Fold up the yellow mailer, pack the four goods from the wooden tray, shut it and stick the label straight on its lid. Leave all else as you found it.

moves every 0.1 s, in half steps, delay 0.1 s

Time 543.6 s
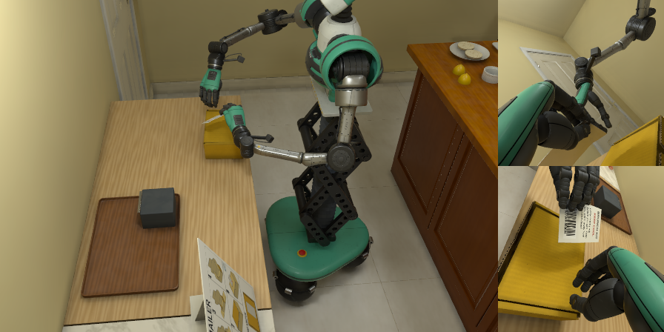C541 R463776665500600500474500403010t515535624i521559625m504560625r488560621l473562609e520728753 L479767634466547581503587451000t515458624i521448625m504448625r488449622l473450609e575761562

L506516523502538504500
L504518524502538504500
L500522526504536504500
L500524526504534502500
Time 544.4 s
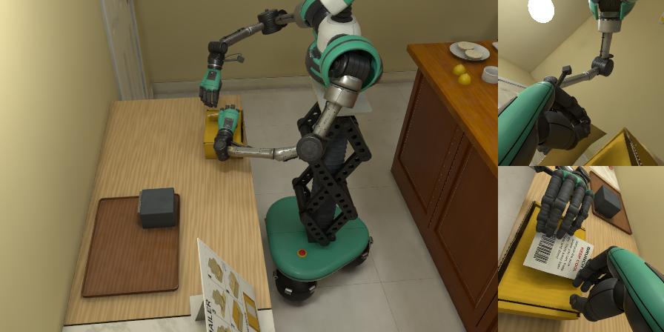C541 R463777665500600500474500403010t515535624i521559625m504560625r488560621l473562609e520728753 L482776645503542590478588459000t515458624i521448625m504448625r488449622l473450609e551759573

hold
hold
Lt500488495i498508496r500502499
hold
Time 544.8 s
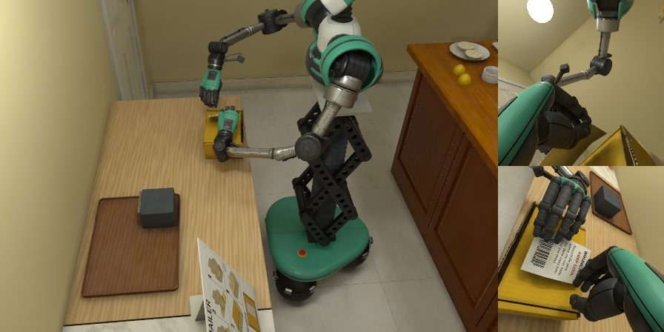C541 R463777665500600500474500403010t515535624i521559625m504560625r488560621l473562609e520728753 L482777645503542591477589459000t515459624i522448625m504448625r488448622l473450609e549759574

L502506498500500502500
L502514498500502504500i500510496
L502514498500502504500
L500510498
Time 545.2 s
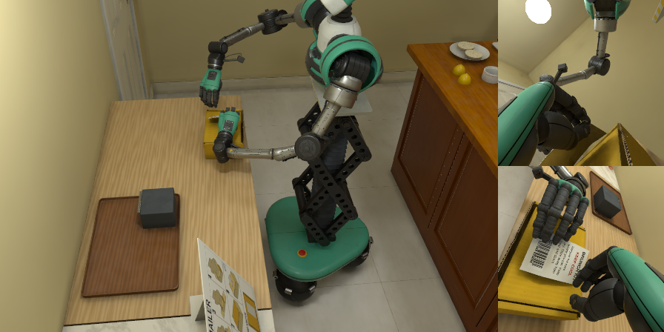C541 R463777665500600500474500403010t515535624i521559625m504560625r488560621l473562609e520728753 L482779645503542590476588460000t515458624i521448625m504448625r487449622l473450609e549759574

L500510496
L500512496
L500512494
L498510494
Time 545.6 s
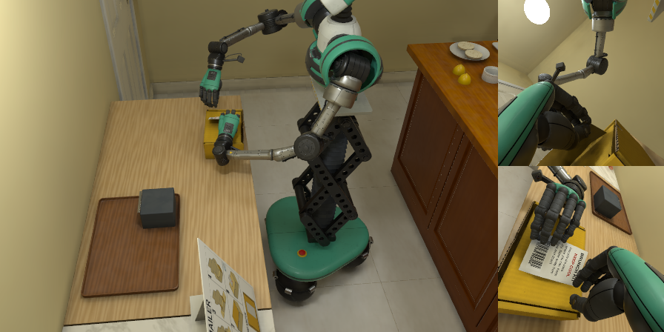C541 R463777665500600500474500403010t515535624i521559625m504560625r488560621l473562609e520728753 L482781644503542590475588460000t515459624i522448625m504448625r487449622l473450609e549759575

L498508496
L500506498
hold
hold
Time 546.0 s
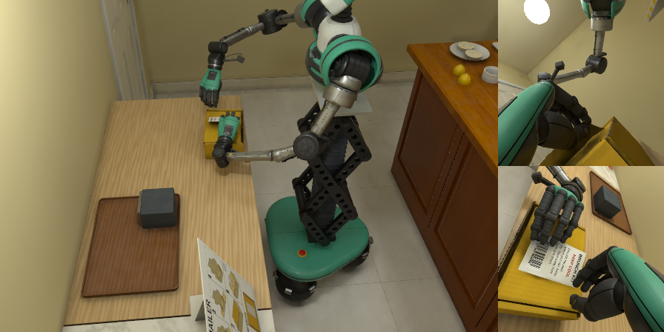C541 R463777665500600500474500403010t515535624i521559625m504560625r488560621l473562609e520728753 L482783643503543590475588459000t515459624i522448625m504448625r487449622l473450609e548759575

hold
R493502467
R487504437500498500500
R486508429
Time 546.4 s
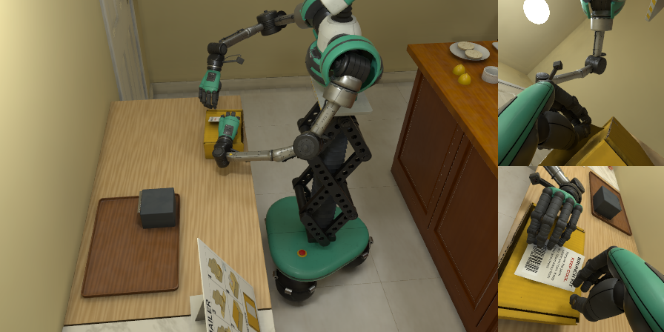C541 R462777660500600500474500403010t515535624i521559625m504560625r488560621l473562609e519729751 L482783644503543590475588459000t515459624i522448625m504448625r487449622l473450609e548759575

R487512439
R491520463
R497526488
R502526500
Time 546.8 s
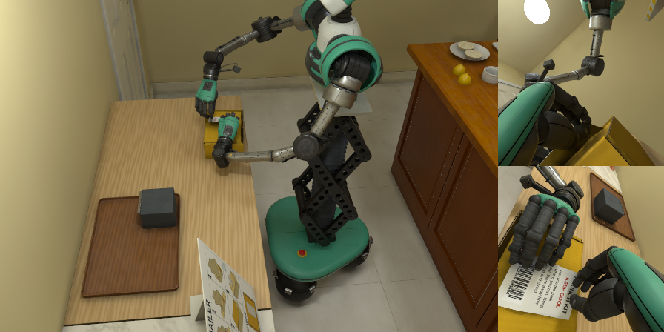C541 R459780650500600501475501403010t515535624i521559625m504560625r488560621l473562609e513731740 L482783643503543590475588459000t515459624i522448625m504448625r487449622l473450609e548759575

R502522502
R500520500
R500518500
hold
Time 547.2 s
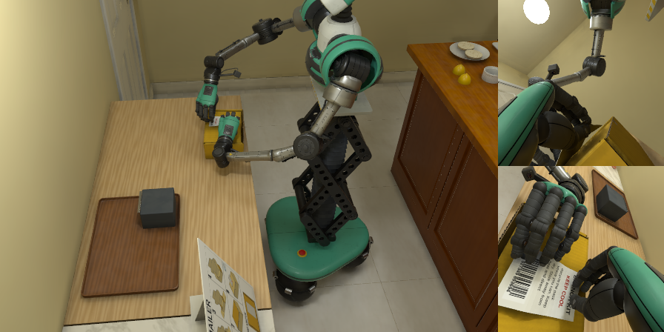C541 R459785650500600500475500403010t515535624i521559625m504560625r488560621l473562609e514733740 L482783643503543590475588459000t515459624i522448625m504448625r487449622l473450609e548759575

R500502500
hold
hold
R498500498500496500500 L498500500500498500500
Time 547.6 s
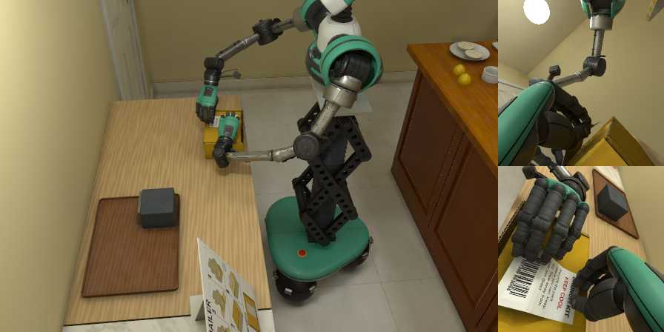C541 R459786650500600500475500403010t515535624i521559625m504560625r488560621l473562609e514734740 L482783643503543590475588459000t515459624i522448625m504448625r487449622l473450609e548759575

R494500496500494500500 L498500500500494500500
R495498494500492500500 L498500500500492502500
R495498494500492500500 L496498500500492502500
R495498494500492500500 L496500500500494500500
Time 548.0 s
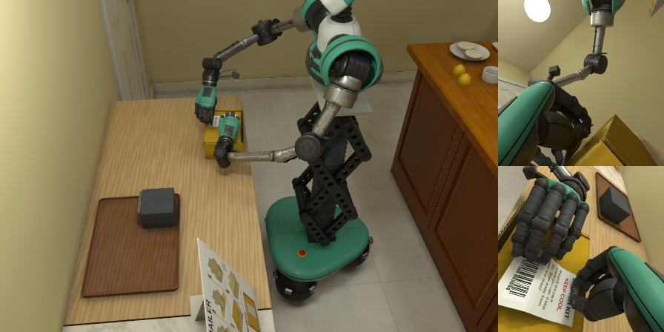C541 R458786649500600500480500402010t515535624i521559625m504560625r488560621l473562609e514734738 L481783643499543590476588458000t515459624i522448625m504448625r487449622l473450609e550760575

R494500496500494500500 L498500500500494500500
L498500500500496500500
hold
hold
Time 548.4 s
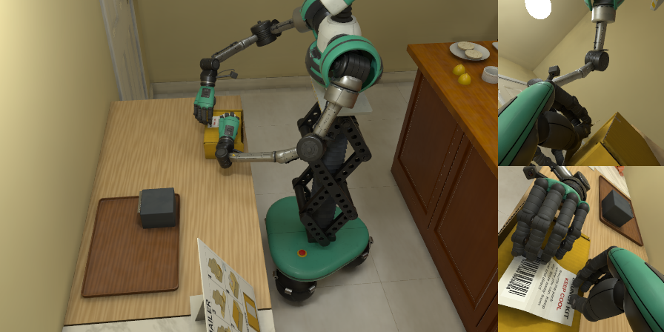C541 R457786648500600500483500401010t515535624i521559625m504560625r488560621l473562609e513734736 L481783643496543590478588457000t515459624i522448625m504448625r487449622l473450609e551760574

L502498500
hold
hold
R502500498500496500500 L502500500500496500500t501484494i498512495m500504498r501503499
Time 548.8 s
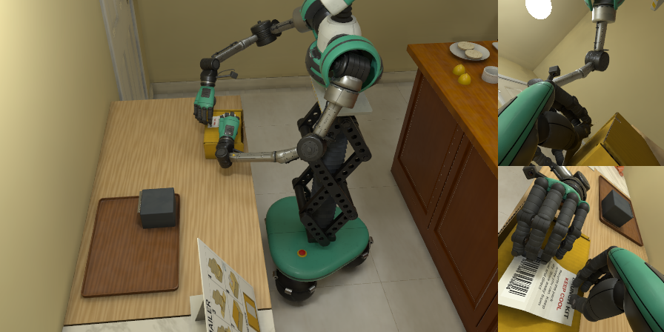C541 R457786648500600500483500401010t515535624i521559625m504560625r488560621l473562609e513734736 L481783643496543590478588457000t515459624i522448625m504448625r487449622l473450609e551760574

R504500498 L504500502t503472486i497518490m500507496r501504498
R502502498 L504500502500496500500t505465480i497522488m500509495r501505498
R502508500500498500500 Lt505464479i497523487
R500510500 Lt505465480
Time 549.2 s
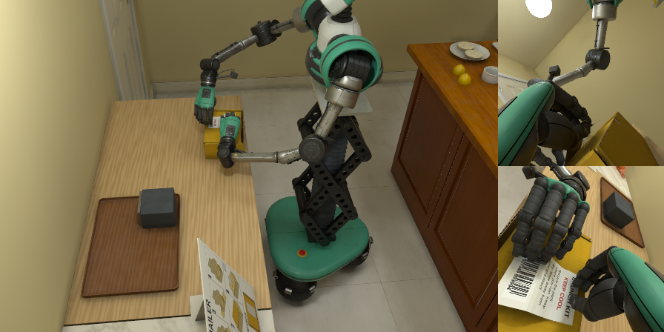C541 R458786648500600500485500401010t515534624i521559625m504560625r488560621l473562609e513734736 L481783644493543590479588457000t515458623i521448625m503449624r488450621l473450609e553761574

R500512500 Lt503473486i498518491m501506497r500503499
Lt501490496i500506497m501502499r500501500
Lt500501500i500499500m500499500r500499500l500499500
Lt500501500i500499500m500498500r500498500l500498500
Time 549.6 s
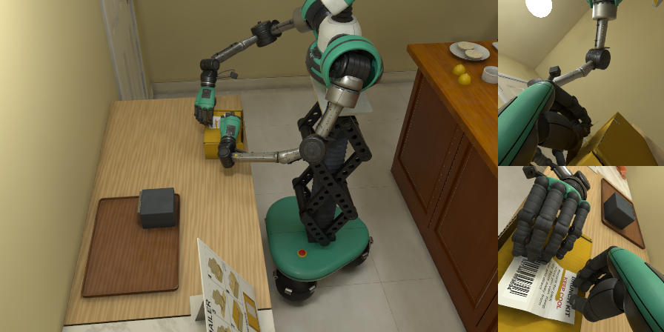C541 R458787648500600500485500401010t515534624i521559625m504560625r488560621l473562609e513734735 L481783644493543590479588457000t515458623i522447625m504448624r488450622l473450609e553761574

Lt500502500i500498500m500498500r500497500l500497500
Rt499499501 Lt500502500i500498500m500497500r500497500l500497500
Ri500501501 Lt500506500i500494500m500493500r500493500l500494500
Lt500510500i500493500m500492500r500491500l500489500
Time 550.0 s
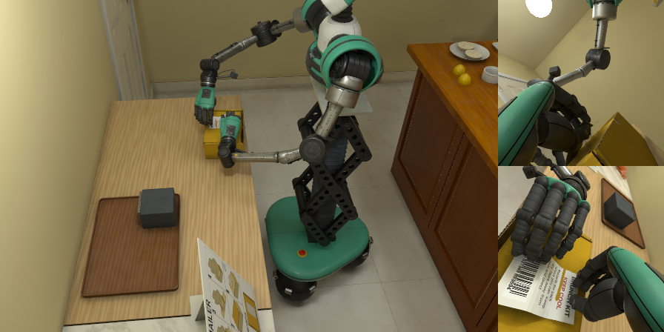C541 R458787648500600500485500401010t515534624i521559625m504560625r488560621l473562609e512734735 L481783644493543590479588457001t515461624i522445625m503445624r488446622l473446609e553761574

Lt500511501m500493501r500492500l500491500
Lt500509501i500496501r500495500l500493500
Lt500506501
Ri500500499 Lm501500500
